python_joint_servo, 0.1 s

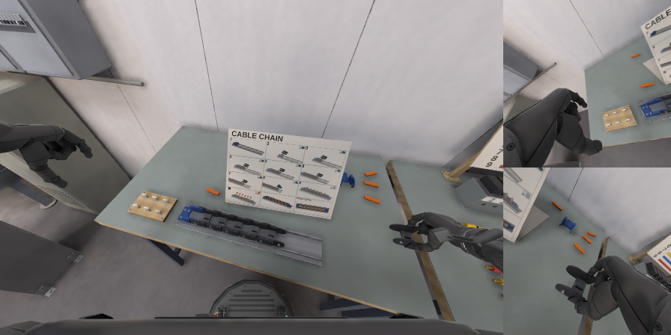R joints 95 120 -117 129 -131 43 -139, 253 -489 107, 0 0 -100, 96 -28 0, 33, tips 15 15 124, 15 81 125, 7 45 63, -10 43 55, -22 42 51. L joints 107 99 -79 128 86 -81 30, 326 402 338, 1 0 -100, -100 0 -1, 49, tips 15 -3 124, 15 -90 125, 6 -43 74, -10 -40 66, -21 -39 60. Torso joints 392. Base. Head 0 48. Camera 66 0 623, 67 0 -74, 0 -100 0
right.servo_j([1.658, 2.089, -2.046, 2.246, -2.284, 0.755, -2.418])
right.gripper.move(0.033)
right.move_thumb(0.015, 0.015, 0.124)
right.move_index(0.015, 0.081, 0.125)
right.move_middle(0.007, 0.045, 0.063)
right.move_ring(-0.010, 0.043, 0.055)
right.move_little(-0.022, 0.042, 0.051)
left.servo_j([1.862, 1.721, -1.375, 2.241, 1.508, -1.414, 0.531])
left.gripper.move(0.049)
left.move_thumb(0.015, -0.003, 0.124)
left.move_index(0.015, -0.090, 0.125)
left.move_middle(0.006, -0.043, 0.074)
left.move_ring(-0.010, -0.040, 0.066)
left.move_little(-0.021, -0.039, 0.060)
torso.move(0.392)
base.move(0.000, 0.000, 0.000)
head.move(-0.001, 0.837)

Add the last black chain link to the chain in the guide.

right.servo_j([1.767, 1.969, -2.114, 2.270, -2.426, 0.949, -2.094])
right.gripper.move(0.018)
right.move_thumb(0.018, 0.049, 0.115)
right.move_index(0.019, 0.047, 0.117)
right.move_ring(-0.010, 0.044, 0.055)
right.move_little(-0.021, 0.041, 0.052)
left.servo_j([1.861, 1.721, -1.377, 2.241, 1.506, -1.412, 0.531])
left.move_index(0.015, -0.090, 0.126)
head.move(0.001, 0.837)
